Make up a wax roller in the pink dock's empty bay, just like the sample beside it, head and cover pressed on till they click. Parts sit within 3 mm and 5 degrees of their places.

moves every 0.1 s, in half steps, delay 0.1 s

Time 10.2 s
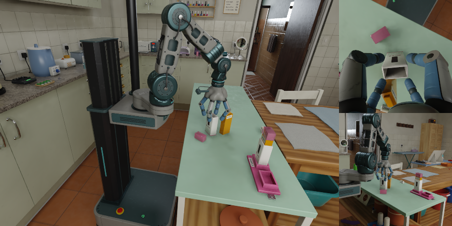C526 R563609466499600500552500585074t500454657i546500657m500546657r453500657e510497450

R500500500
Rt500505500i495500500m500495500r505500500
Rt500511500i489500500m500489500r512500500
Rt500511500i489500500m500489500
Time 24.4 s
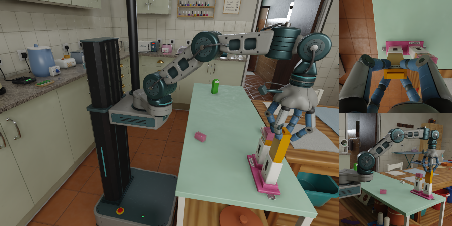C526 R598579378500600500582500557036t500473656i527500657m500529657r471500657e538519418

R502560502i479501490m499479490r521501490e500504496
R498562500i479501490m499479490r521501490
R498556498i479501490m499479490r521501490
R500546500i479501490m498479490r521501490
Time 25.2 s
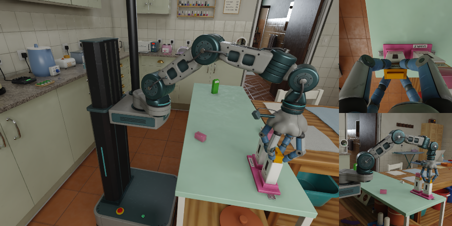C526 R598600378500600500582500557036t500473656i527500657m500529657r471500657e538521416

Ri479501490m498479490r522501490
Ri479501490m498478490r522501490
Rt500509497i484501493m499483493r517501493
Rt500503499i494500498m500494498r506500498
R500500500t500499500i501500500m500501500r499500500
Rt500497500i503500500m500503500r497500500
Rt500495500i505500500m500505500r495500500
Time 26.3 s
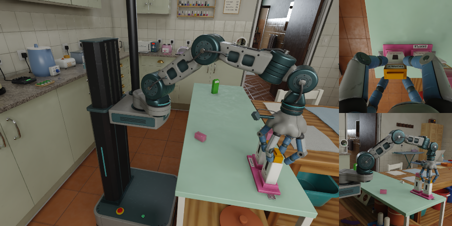C526 R598600378500600500582500557058t500462657i539500657m500539657r461500657e538521416

R500482500i499500500
R502462502
R504436506
R509420519
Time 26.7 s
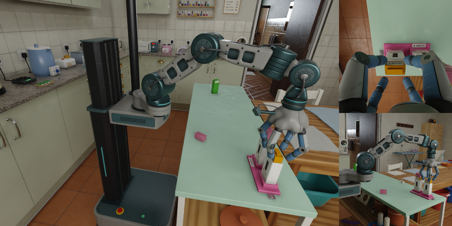C526 R598596379500600500582500557059t500461657i539500657m500539657r461500657e538520417

R521428548500502500500t500500501
R531448576
R540470595
R541484599
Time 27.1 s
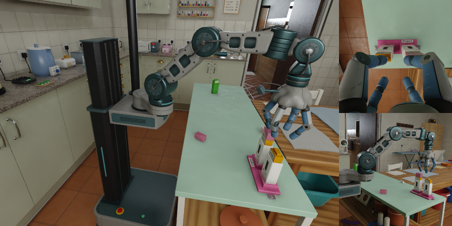C526 R603581390501600500583500556059t500461658i539500657m500539657r461500657e538516423

R543494601502502502500
R543500601
R543506601500502500500e523502542
R541512601
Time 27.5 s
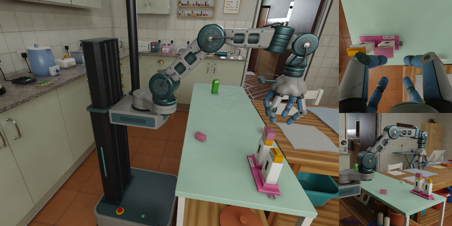C526 R612580412500600500583500556059t500461658i539500657m500539657r461500657e543514433

R541518599
R543522601
R541528599500502500500
R540534595
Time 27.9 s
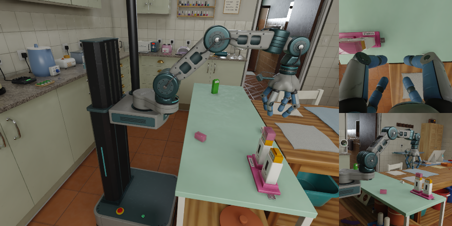C526 R621584434500600500584500555059t500461658i539500657m500539657r461500657e549515443

R540538593
R540542593
R538546591502502498500
R536554587
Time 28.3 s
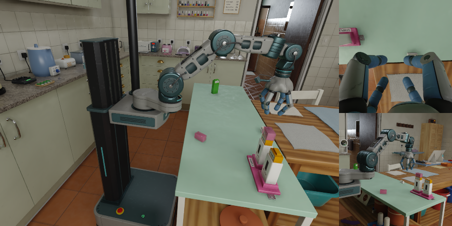C526 R630592454500600500584501554059t500461658i539500657m500539657r461500657e557518454

R529564570
R524574556500502500500e530542528
R516578535
R509578519
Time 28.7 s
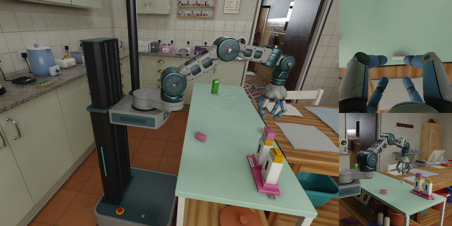C526 R636607468499600500585501552059t500461658i539500657m500539657r461500657e565526462

R501564508
R500546502
R500522500
hold
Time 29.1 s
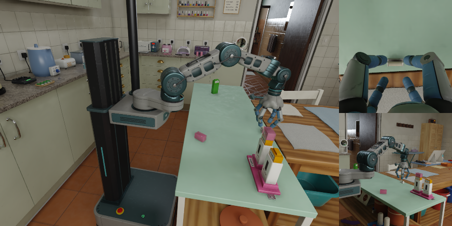C526 R636619470499600500585501552059t500461658i539500657m500539657r461500657e568532463

R500500500
hold
R500502498
R500510500
R500522500
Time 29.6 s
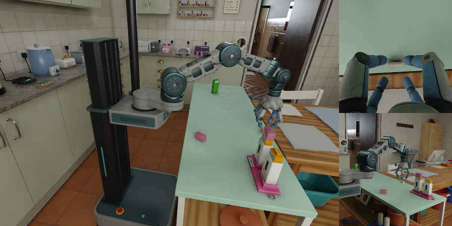C526 R636620470500600500585500552059t500461658i539500657m500539657r461500657e568532463

R500532500
R500536500
R500532500
R500526500
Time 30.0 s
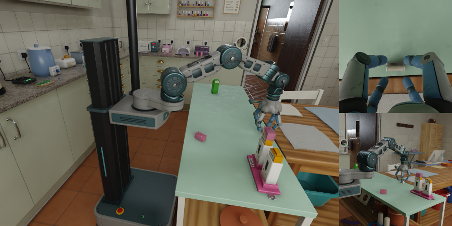C526 R636626470499600500585500552059t500461658i539500657m500539657r461500657e570535463

R500516500
hold
hold
Rt500507500i495500501m500495501r505500501
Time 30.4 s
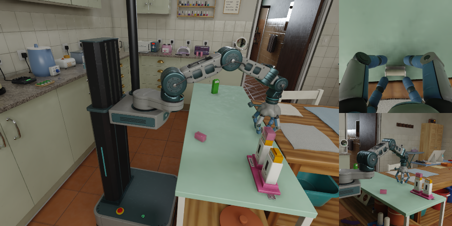C526 R637629470500600500585500552059t500461658i539500657m500539657r461500657e571536463

Rt500513500i488500501m500489501r511500501
Rt500513500i488500500
Rt500512500i486500500m500488500r512500500
Rt500506499i493500499m500494499r506500499
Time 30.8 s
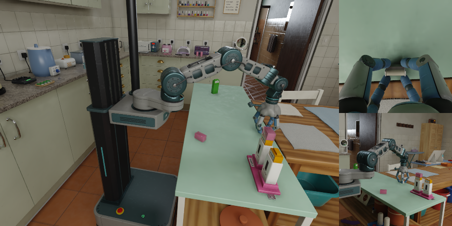C526 R637629470500600500585500552037t500473658i528500658m500530658r470500658e571536463

Rt500502499i498500499m500498499r502500499
Rt500510495i486500493m500485493r515500493
Rt500518490i473500485m500472485r528500485
Rt500525486i464500478m500464478r537500478
Rt500521488i468500480m500468481r533500480
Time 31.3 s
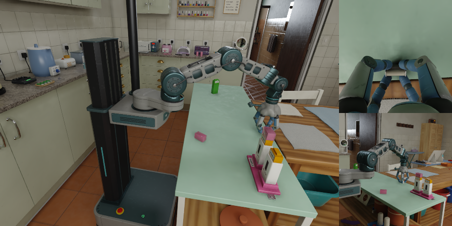C526 R637629470500600500585500552031t500476657i524500657m500526657r473500657e571536463

hold
Rt500520489i470500480m500470481r531500481
Ri469500480
R500500500
R500486500
R500464500
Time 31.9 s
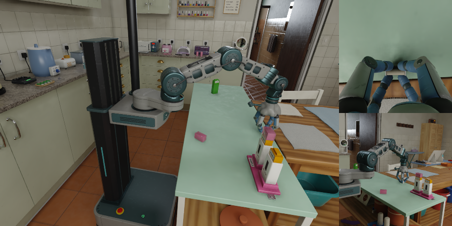C526 R636629470500600500585500552023t500480655i520500656m500521655r478500655e570536463

R498434498
R498410494
R495396488
R491394481500498500500
